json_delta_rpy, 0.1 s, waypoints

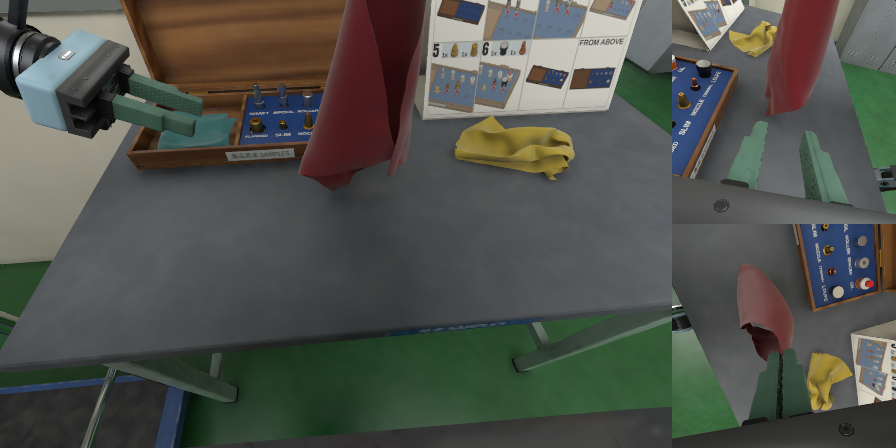R 536 -75 346, 15 0 -99, 99 0 15, 2. L 541 147 168, 0 -91 -42, -100 0 0, 31. Base. Head -4 53. Camera 231 -5 354, 60 -4 -80, -7 -100 0

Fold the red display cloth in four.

{"right": {"position": {"x": -0.1, "y": 0.0, "z": 0.0}, "rotation": {"roll": 0.1, "pitch": -0.1, "yaw": 0.2}, "grip": 0.00}, "left": {"position": {"x": 0.1, "y": -0.2, "z": 0.1}, "rotation": {"roll": 0.3, "pitch": 0.1, "yaw": 0.3}}, "base": {"forward": -0.2, "left": 0.1, "turn_left": 0.0}}
